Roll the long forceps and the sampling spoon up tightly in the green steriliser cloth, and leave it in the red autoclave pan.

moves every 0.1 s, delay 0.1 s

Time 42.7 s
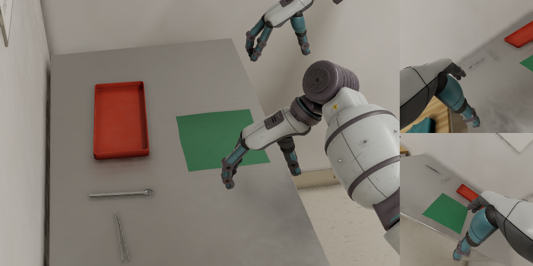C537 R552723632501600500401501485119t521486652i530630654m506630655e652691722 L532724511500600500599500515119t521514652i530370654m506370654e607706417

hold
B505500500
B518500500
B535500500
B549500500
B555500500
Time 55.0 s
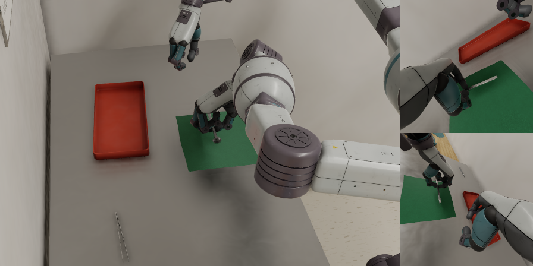C537 R489750659500600500449500414013t524535633i526582635m509554593e606690712 L510772605500600499597500524000t524455632i528431635m509444579e542706497

Re500495499 L500523501501500500500e498531498
L501520499e498529498
Le500511499
hold
L500501500
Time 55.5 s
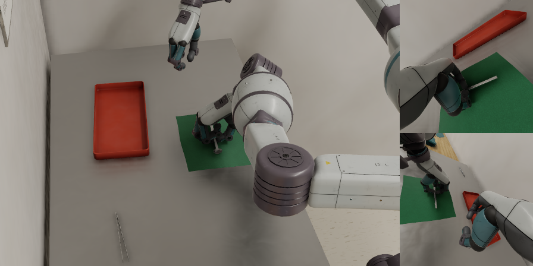C537 R488749659500600500449500414013t524535633i526582635m509554593e606688712 L509779605500600500597499524000t524455632i528431635m509444579e541715496

hold
L500500500
hold
Lt501497499i501504498
Lt500499500i500501500
Lt500501500i500499500
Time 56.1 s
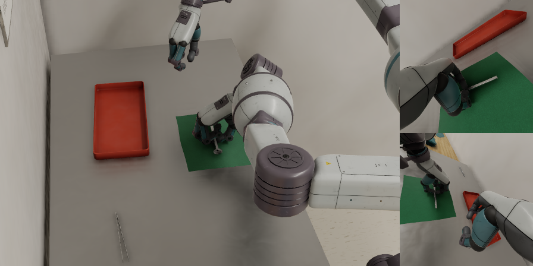C537 R488749659500600500449500414013t524535633i526582635m509554593e606688712 L510779605500600500597500524000t524455633i528431635m509444579e541716496

hold
Lt500502500i500498500
Lt500505500i499494500m500501506
Lt500506500i499492500m500500507
Lm500500507
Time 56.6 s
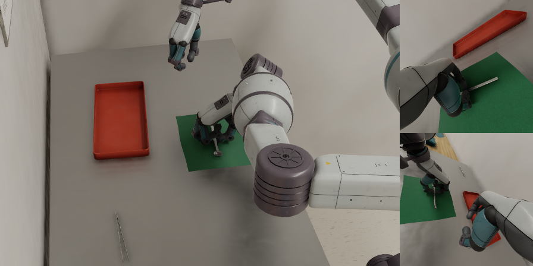C537 R488749659500600500449500414013t524535633i526582635m509554593e606688712 L510779605500600500597500524002t524458633i527427635m509445582e541715496

Lt500502501m500500507
Lm500501506
L500497500m500501505
L500487500m500500503
L499475498t500502500i499498501
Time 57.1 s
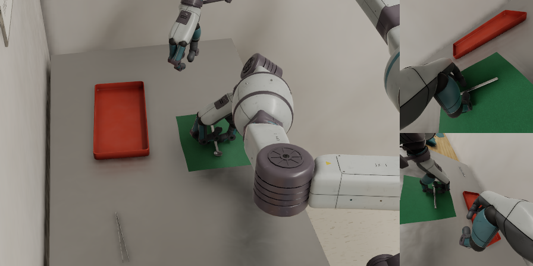C537 R488749659500600500449500414013t524535633i526582635m509554593e606688712 L510779605500600500597500524007t524462633i527422635m509446592e541715496

L494466491t500504500i499496501
L488467481i499497500e502481483
L479478467e503486469
L473491458e504495460
L469497452e505501457
